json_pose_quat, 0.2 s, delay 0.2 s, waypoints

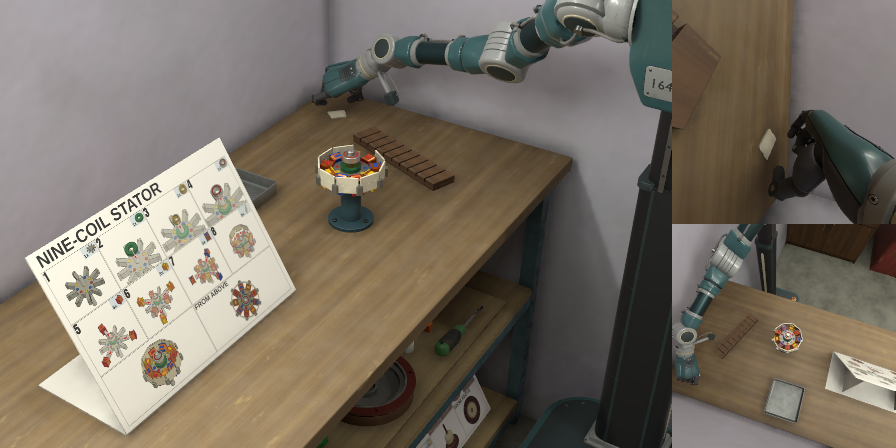R -174 -829 822, -42 -44 -80, 73 -68 -1, 30, tips 16 15 107, 16 78 107, 6 43 74, -10 40 66, -21 39 60. Base. Camera 1540 333 1858, -69 -47 -55, -56 83 -1
{"arm": {"position": [-0.174, -0.829, 0.822], "rotation": [0.122, 0.868, 0.380, -0.295], "gripper": 0.030, "thumb": [0.016, 0.015, 0.107], "index": [0.016, 0.078, 0.107], "middle": [0.006, 0.043, 0.074], "ring": [-0.010, 0.040, 0.066], "little": [-0.021, 0.039, 0.060]}, "base": [0.000, 0.000, 0.000]}

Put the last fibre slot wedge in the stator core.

{"arm": {"position": [-0.174, -0.829, 0.804], "rotation": [0.123, 0.868, 0.381, -0.295]}}
